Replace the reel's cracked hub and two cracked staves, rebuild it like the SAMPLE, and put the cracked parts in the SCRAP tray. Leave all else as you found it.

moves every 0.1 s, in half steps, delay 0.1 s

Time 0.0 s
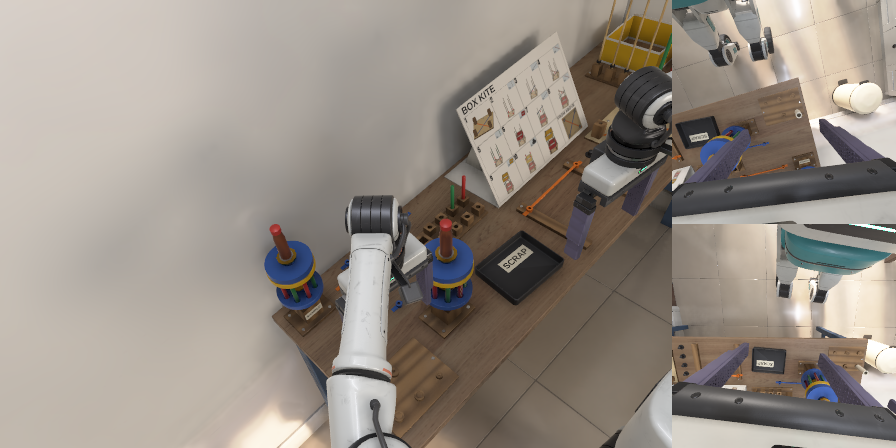C549 R580679378500600500417500444128e653625394 L491691351500600500417500444128e486636277

hold
R503500504500506500500 L500492500
R506500510500514500500 L500478500
R512500517500526500500 L502462501
R517498526500538500500 L502448501
R520498532500546500500 L500450500
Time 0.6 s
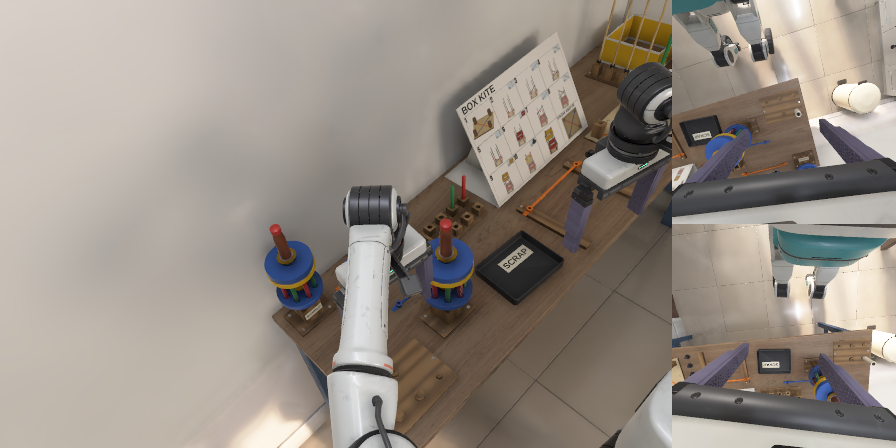C549 R582679381500600500410500457128e655625394 L491686351500600500417500444128e487635277

R522498533500550500500e528496493 L500462500
R524500534500552500500e528494493 L500478500
R523498535500552500500e525496494
R523498535500552500500
R521498535500552500500
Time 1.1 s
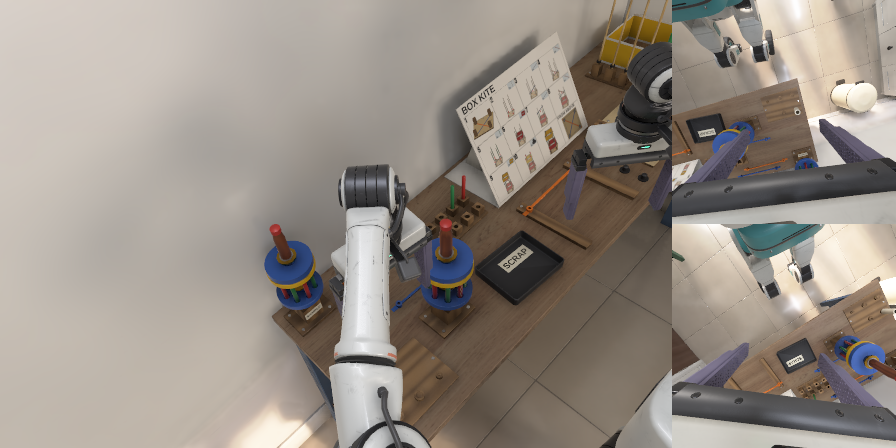C549 R588679390500600500400500504128e662624393 L491678351500600500417500444128e489632279

R524500534501552498500
R524500534501550498500
R521498535500550500500e520496492
R521498535500552500500
R522498533500550500500
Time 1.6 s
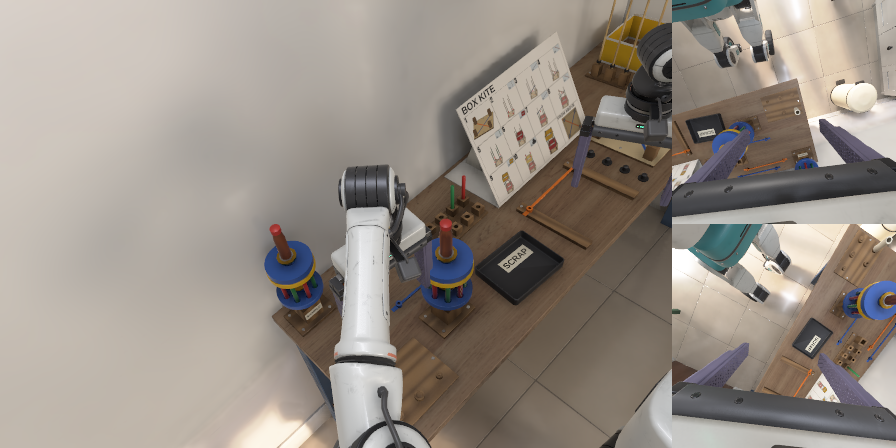C549 R595679401500600500417500555128e669624391 L491678351500600500417500444128e489632279

R520500532500546500500
R517500526501536498500
R512500517501526498500
R505498509502514501500
hold
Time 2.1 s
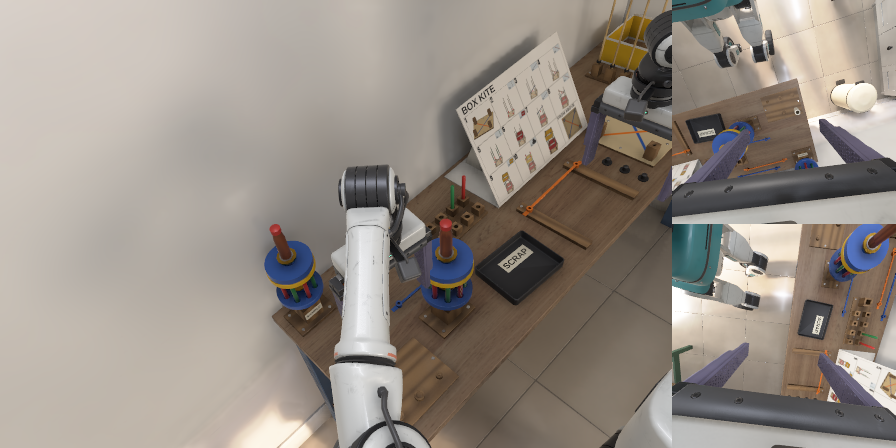C549 R599678406500600499437501578128e671625391 L491678351500600500417500444128e489632279

R502500501
R500500500500500500500
R500500500
B504500501
B516500503
B531500506
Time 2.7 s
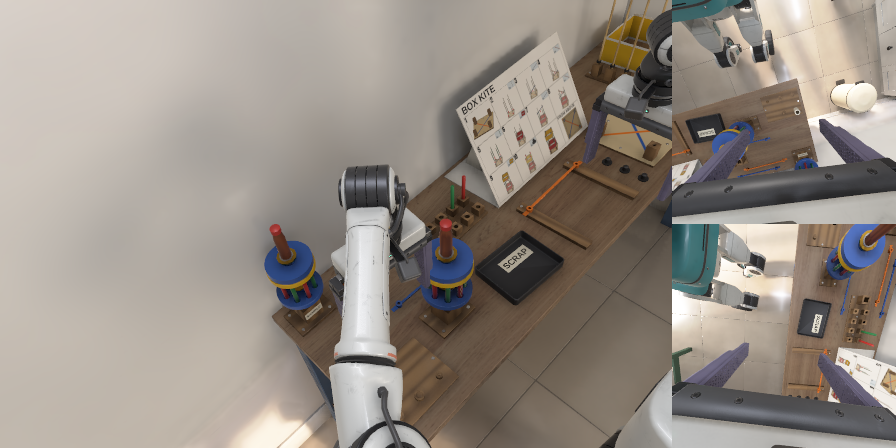C549 R599678407500600500437500578128e671625391 L491678351500600500417500444128e488632279

B545500508
B554501510
B557501510
B556500510
B550500509
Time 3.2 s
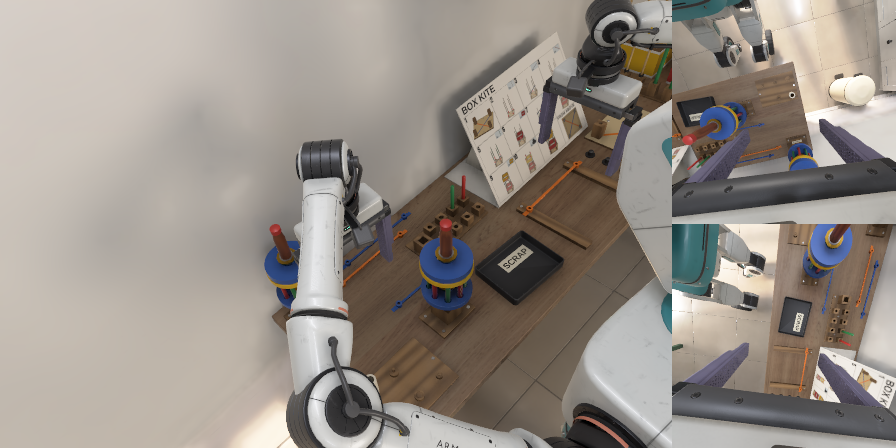C549 R581678426500600500435500576128e654625413 L475678367500600500419500441128e475632295

B539500507
L502498496 B525500505
hold
hold
hold
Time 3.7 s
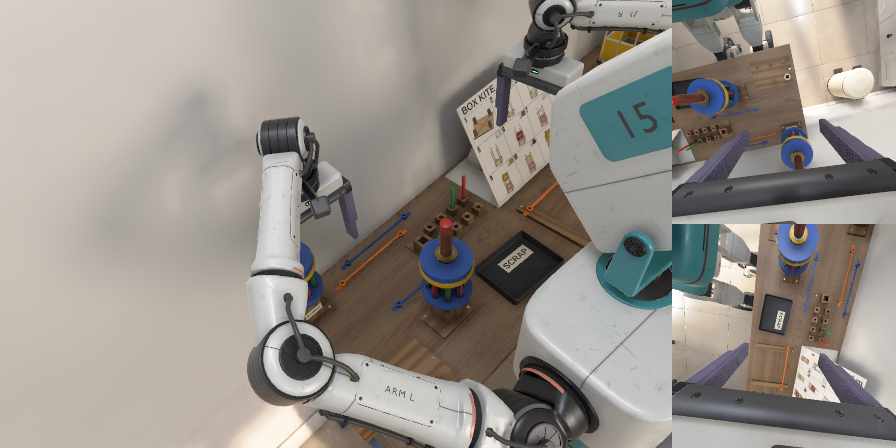C549 R568679441500600500433500574128e641625429 L463679380500600500420500439128e465632307

hold
hold
hold
hold
L517500506500504500460
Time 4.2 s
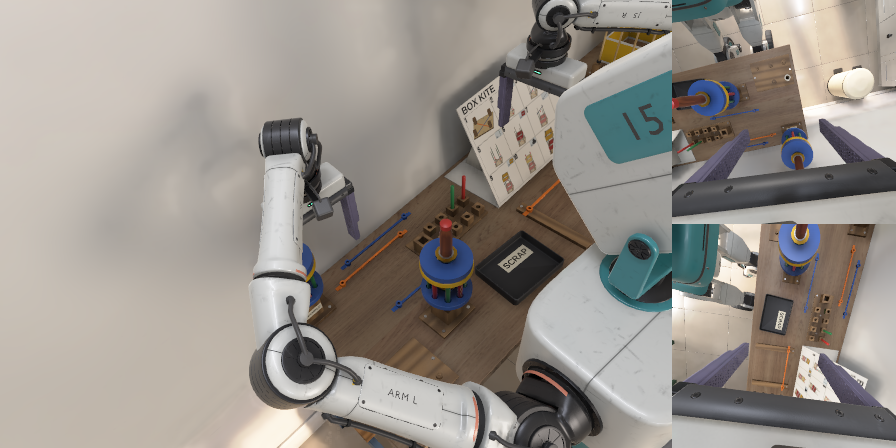C549 R568678440500600500433500575128e641625428 L464678379500600500420500439128e465632307

L540498513500510500460
L567496521500516500460
L588494529500522500500
L600496532500524500460e526478539
L603496534500526500462e530474543
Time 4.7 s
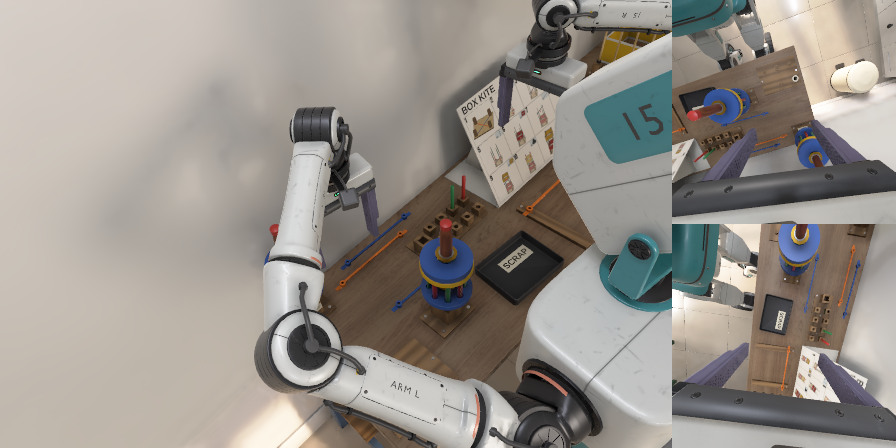C549 R568678440500600500433500575128e641625429 L477678383500600500414500449090e467630311

L605494535500526500500e533478547
L605494535501526498500e536480550
L603496534501526498500e539484552
L602498533501526498500e541486553
L585518527501526498500e530496548
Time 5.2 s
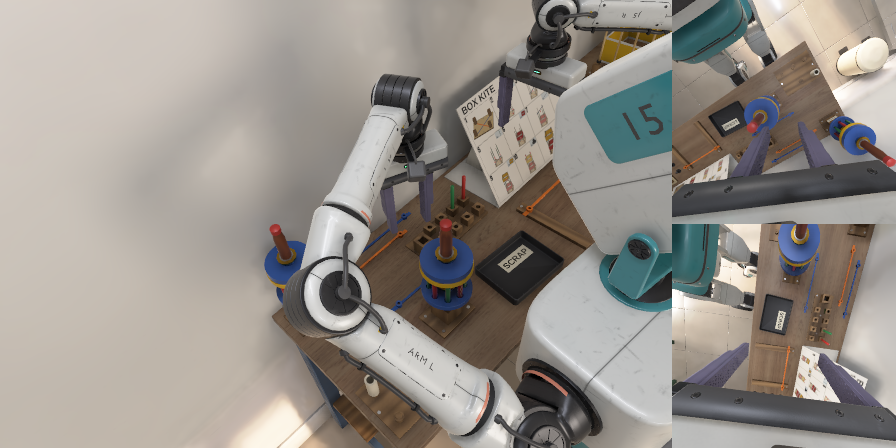C549 R568678440500600500433500575128e641625429 L506676393499600500404500472052e477624325

L559540520500524500500
L531560510500522500500
L512572503501520498500
L502576501501518498500e479530507
L498574499501518498500e481526507
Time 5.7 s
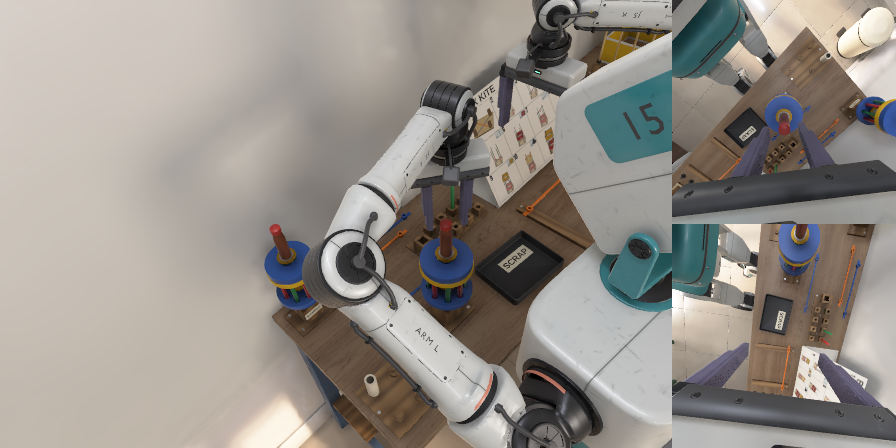C549 R568678440500600500433500575128e641625429 L520688397499600500400499493052e480627334

L500560500500514500500
L500542500500510500500
L500522500
hold
hold
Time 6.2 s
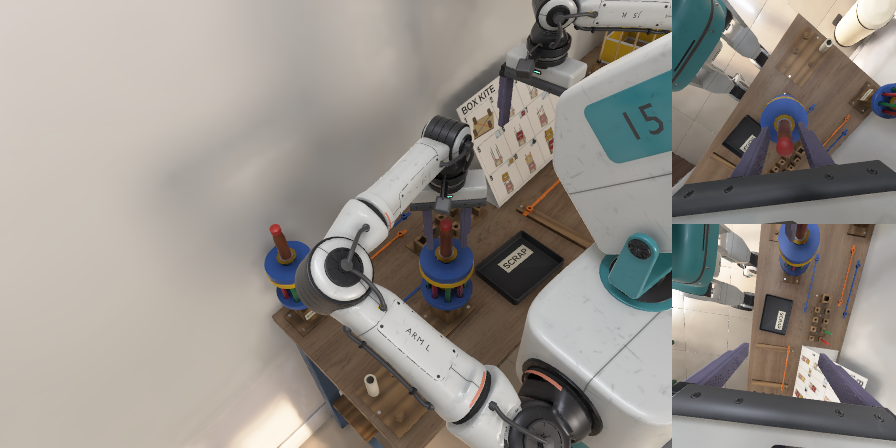C549 R568678440500600500433500574128e641625429 L520702397500600500400500505052e476632336

L498500499
L498502499500500500460
L498502499500500500460
L500500500500500500460
L500500500500500500460
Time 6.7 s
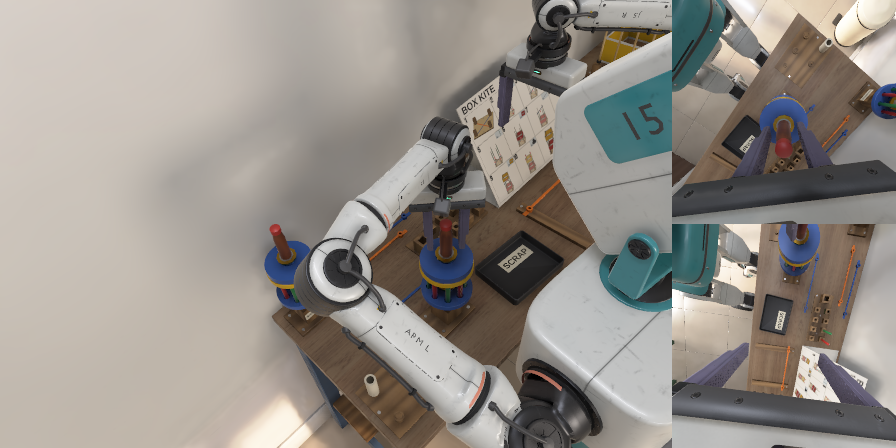C549 R568678440500600500433500575128e641625429 L519702397500600500400500505038e476632336

L500500500500500500473
hold
L500500500500496500500
L500500500500476500500
L500500500500452500500
L500500500500426500500e514478494
